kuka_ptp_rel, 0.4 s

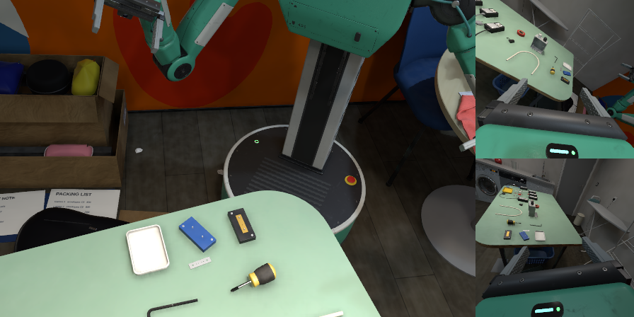R joints 26 21 21 133 -126 93 -34, 554 -321 277, 85 42 -30, 52 -74 43, 110. L joints 16 46 24 118 -89 81 0, 541 392 259, 65 -66 -38, -54 -75 37, 110. Torso joints 607. Camera 1179 173 828, -61 -22 -76, -43 90 9

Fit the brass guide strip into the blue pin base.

R: PTP_REL {A1 1.08, A2 0.39, A3 -2.91, A4 -0.33, A5 -1.77, A6 1.59, A7 2.16}
R: GRIP(94.7)
L: PTP_REL {A1 0.06, A2 0.00, A3 -0.13, A4 -0.04, A5 -0.03, A6 -0.04, A7 0.06}
